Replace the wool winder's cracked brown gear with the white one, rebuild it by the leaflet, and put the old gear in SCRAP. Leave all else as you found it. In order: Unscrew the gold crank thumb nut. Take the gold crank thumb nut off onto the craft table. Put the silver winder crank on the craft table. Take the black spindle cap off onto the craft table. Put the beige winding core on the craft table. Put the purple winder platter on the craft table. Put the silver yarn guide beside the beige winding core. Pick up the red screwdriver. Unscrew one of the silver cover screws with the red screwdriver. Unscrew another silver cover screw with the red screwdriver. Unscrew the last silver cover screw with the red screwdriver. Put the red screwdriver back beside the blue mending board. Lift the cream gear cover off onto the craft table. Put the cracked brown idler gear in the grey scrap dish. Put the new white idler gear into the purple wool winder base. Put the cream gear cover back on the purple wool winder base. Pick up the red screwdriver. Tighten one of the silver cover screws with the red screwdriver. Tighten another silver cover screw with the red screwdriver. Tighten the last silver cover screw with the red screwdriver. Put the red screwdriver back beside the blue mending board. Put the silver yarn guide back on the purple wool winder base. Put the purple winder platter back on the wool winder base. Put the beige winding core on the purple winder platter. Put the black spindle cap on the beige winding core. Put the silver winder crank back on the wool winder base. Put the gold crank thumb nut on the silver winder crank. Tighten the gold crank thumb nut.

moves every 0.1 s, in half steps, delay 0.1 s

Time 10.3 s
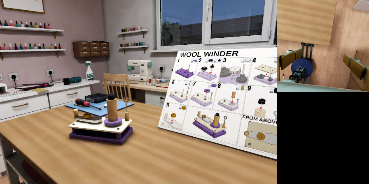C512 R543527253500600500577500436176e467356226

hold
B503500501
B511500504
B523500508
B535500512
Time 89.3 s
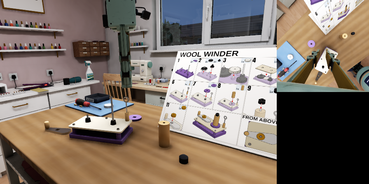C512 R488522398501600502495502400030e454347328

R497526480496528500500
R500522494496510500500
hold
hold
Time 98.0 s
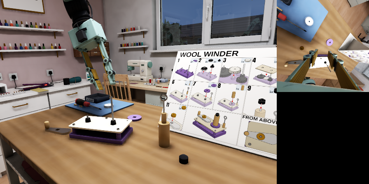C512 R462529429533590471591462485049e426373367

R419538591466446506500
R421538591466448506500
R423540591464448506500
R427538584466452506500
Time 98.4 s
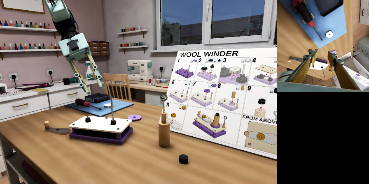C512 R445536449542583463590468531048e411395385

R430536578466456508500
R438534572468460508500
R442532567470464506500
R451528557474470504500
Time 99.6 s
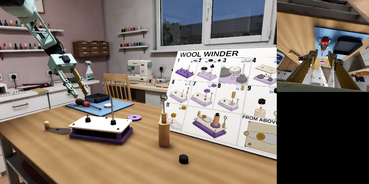C512 R421547475554571455564500577048e391444404

hold
R500518502
R498536504
R498548504
R500542502
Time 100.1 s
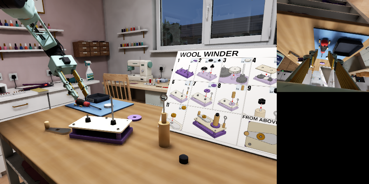C512 R421550476554571455564500577049e391447405

R500530500
R500520500
hold
hold
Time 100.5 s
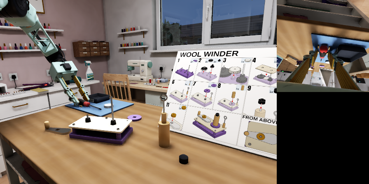C512 R421557476554570455564500577048e391453406

hold
hold
hold
R500500500500500500460
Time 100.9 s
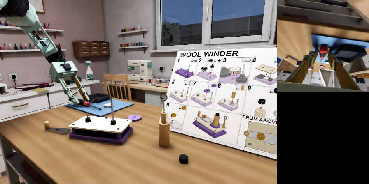C512 R421557476554571455564500577048e391452406

R500500500500500500460
R500500500500500500460
R500500500500500500460
R500500500500500500467
hold
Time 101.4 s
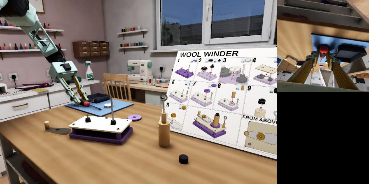C512 R421557476554571455564500577033e391452406

hold
hold
R502484500506500508500
R506466498515500517500
R510450491519502525500
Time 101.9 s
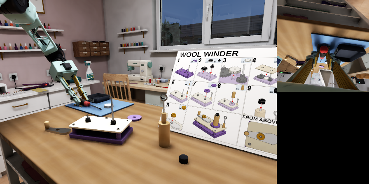C512 R421556476553573457563500577032e391449406

R510448491522502529500
R513448489522502529500
R515448487522502529500
R519448485522502531500
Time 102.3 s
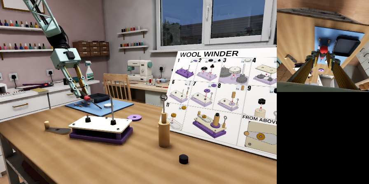C512 R424546474539587469563499577032e399420398

R521446483524500533500
R527446478526500535500
R531446474526502537500
R538448470528502540500
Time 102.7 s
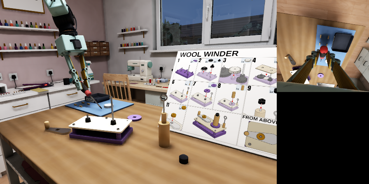C512 R429535470519597486563499577032e411393384

R544448465531500542500
R550452461531500542500
R550460461528500540500
R548468463526500539500
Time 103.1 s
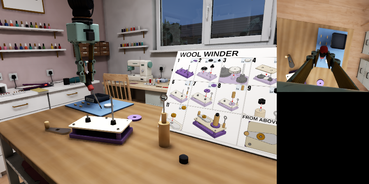C512 R437526462492599509564498577032e428371365

R546476465524500535500
R544482465524500533500
R544488465522500533500
R546490465524498533500
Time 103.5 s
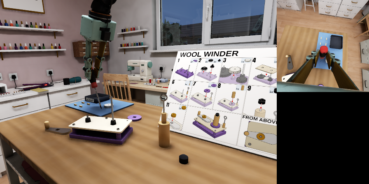C512 R446521454470591527564499577032e445361352

R546494465524498533500
R540498472522498529500
R531502478517498523500
R517508489509500514500
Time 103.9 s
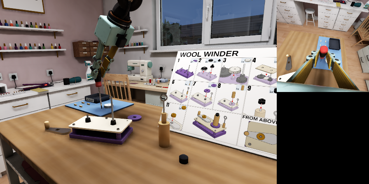C512 R455520447452578541564499577032e461362346

R508514496502500506500
R500516500
R498518500
R498512500
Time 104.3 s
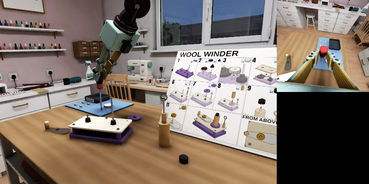C512 R457522446449575542564500577032e467365347

R500510500
hold
hold
R494510500487500485500
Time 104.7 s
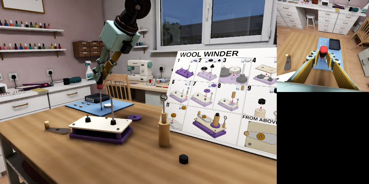C512 R457522446448574543564500577032e467366348

R492508502476500469500
R490508507470500462500
R492510508474502463500
R494510508478502467500
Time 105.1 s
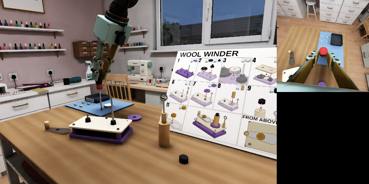C512 R456522447463588528563502578032e458362348

R492510506478500467500
R492510506478500465500
R492510506476500463500
R494510506476502463500
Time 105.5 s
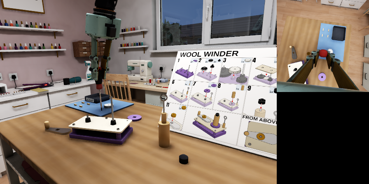C512 R454522448482598512563502577031e446361352

R496510506478502465500
R500512502487500477500
hold
R502512500
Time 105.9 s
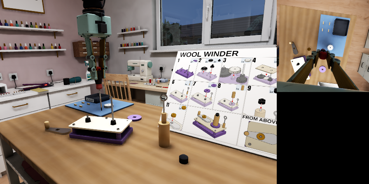C512 R453521449499600500564501577031e436364357

hold
hold
hold
hold
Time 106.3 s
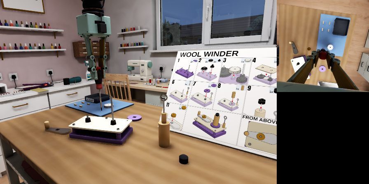C512 R453521449499600500564501577031e436365358

R502500500500502498500
R502490496500510498500
R505480486500534498500
R506474474500560498500
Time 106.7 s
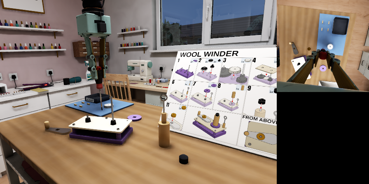C512 R454520448500600500568500573031e436364357

R510478467500576500500
R510482465500580500500
R510486463498582500500
R510488463498582500500
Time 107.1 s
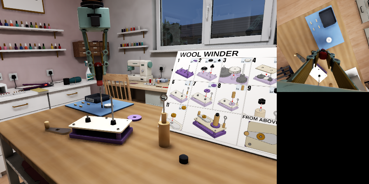C512 R456516441500600501597499526031e436359351

R512490465498582500500
R512490465498584502500
R510492465498584500500
R510490463498582500500
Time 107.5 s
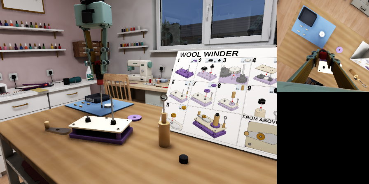C512 R458514434500600501594500465031e437354346

R510490463498582500500
R512492465498584500500
R510494465498584500500
R510492465498582500500
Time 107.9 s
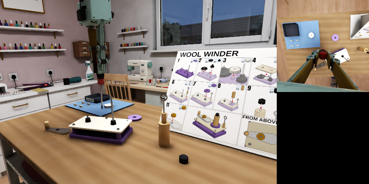C512 R460512426500600500556500417031e438351340

R510494463500582500500
R512494463500584500500
R510492463498582500500
R510492465498582500500
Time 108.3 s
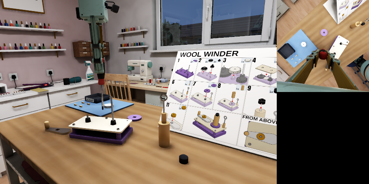C512 R463511419500600501497501400031e438347335

R510496465498582500500
R512494463498584500500
R510494463498584500500
R510494465498582500500
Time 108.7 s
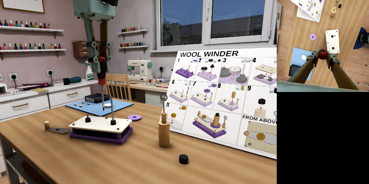C512 R465510411500600501440500420031e439344330

R510496465498582500500
R512496465498582500500
R512498463498584500500
R510500465498580500500
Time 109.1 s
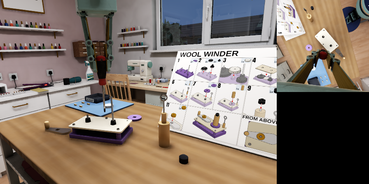C512 R467509404500600500405500469031e440341325

R508500471498566498500
R505502478498550498500
R503502490500528498500
hold
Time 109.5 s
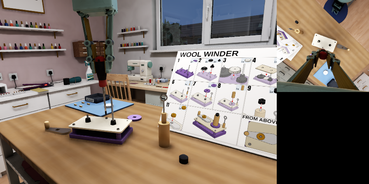C512 R469509398500600500401500514031e441340321

hold
hold
hold
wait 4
R500508500
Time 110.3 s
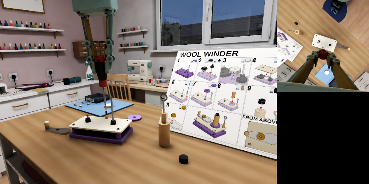C512 R469509398501600500401501515031e440340321

R500516500
R500518500
R498512500
R500506500
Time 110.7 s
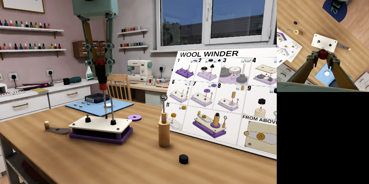C512 R469512398500600500401500515031e441341323

hold
hold
R500506500500468500500
R502506500500434500500
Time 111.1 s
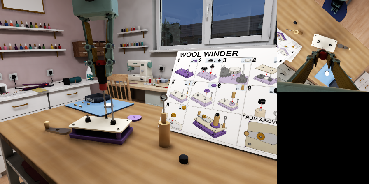C512 R469512398500600500401500513031e441341323

R502506500500418500500
R502506500500418500500
R502506500500418500500
R502506502500418500500
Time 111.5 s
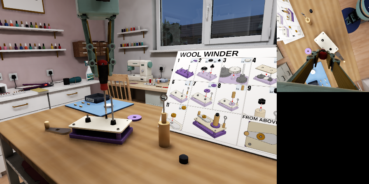C512 R469512398500600500410500456031e442341323

R502506502500418500500
R500506502500416500500
R500506502500416498500
R500506502500416500500
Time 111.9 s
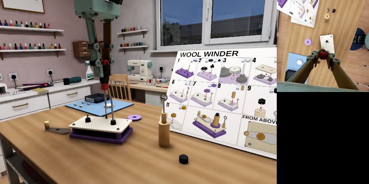C512 R470512398500600500452500412031e442341323

R500506502500416500500
R500506502500414500500
R498506502500414498500
R498506504500414498500
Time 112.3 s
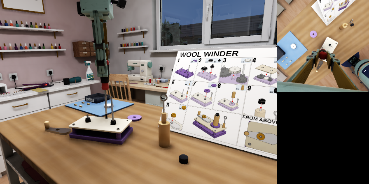C512 R470512399500600500512500401031e442341323

R498506502500414500500
R500506502500414500500
R498506502500414500500
R498506502500416500500
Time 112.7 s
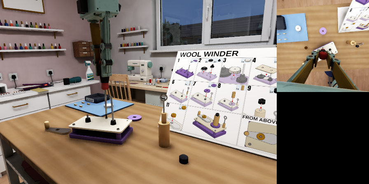C512 R470512399500600500568500426031e442341324

R498506502500416500500
R498506500500414500500
R496506500500414500500
R496506500500414498500
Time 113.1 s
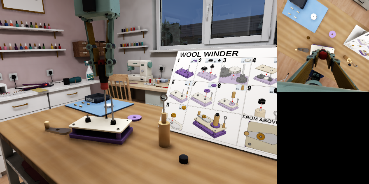C512 R469512400500600500598500480031e442341324

R496506500500414500500
R498506500500414500500
R498506500500414500500
R498506498500416500500
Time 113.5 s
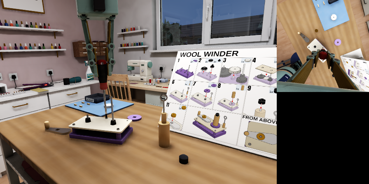C512 R469512400500600500591500541031e441341324

R498506498500416500500
R498506498500414500500
R498506498500414500500
R498506498500414500500
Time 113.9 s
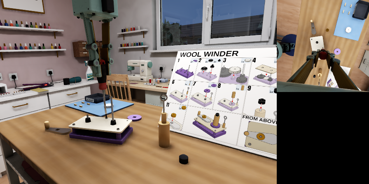C512 R468512399500600500550500587031e441341324

R500504496500416500500
R500504498500418500500
R500504498500418500500
R500504498500418500500
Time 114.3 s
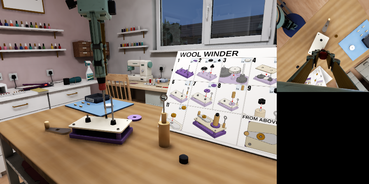C512 R468512399500600500491500600031e441341323

R500504498500418500500
R500504498500418500500
R502504498500418500500
R502504498500418500500
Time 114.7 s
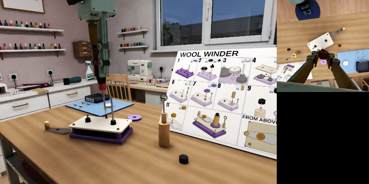C512 R468512398500600500436500577031e441341323

R502504498500440500500
R500504500500472500500
hold
hold
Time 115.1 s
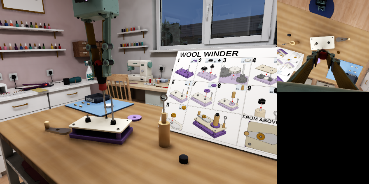C512 R468512398500600500413500550031e441341323

R500502500500500500500
R500500500
R500496500500506500500
R498496500500534500500
R498496500500564500500
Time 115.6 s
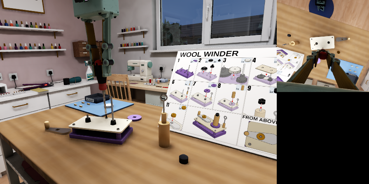C512 R468512398500600500416500554031e441341323

R498498502500580500500
R498500502500582500500
R498500502500580500500
R500500502500580500500
